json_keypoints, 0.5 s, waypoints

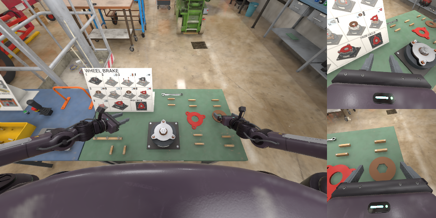R 492 -398 60, 77 -2 -64, -2 -100 0, 108. L 433 226 138, 64 -50 -59, -62 -79 0, 46. Base. Head 0 57. Camera 123 0 707, 54 0 -84, 0 -100 0
{"right": {"points": [399.5, -395.9, 136.6, 493.7, -334.0, 60.5, 490.6, -462.1, 60.3]}, "left": {"points": [356.4, 285.3, 208.1, 412.8, 199.9, 137.5, 453.3, 251.6, 137.8]}, "base": [0.0, 0.0, 0.000], "head": [-0.001, 0.999]}

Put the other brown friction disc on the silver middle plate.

{"right": {"points": [417.7, -400.3, 92.0, 509.7, -335.4, 15.7, 510.7, -463.6, 15.5]}, "left": {"points": [357.1, 285.3, 207.9, 413.5, 199.9, 137.3, 453.9, 251.6, 137.5]}, "base": [-0.2, 0.1, 0.000]}
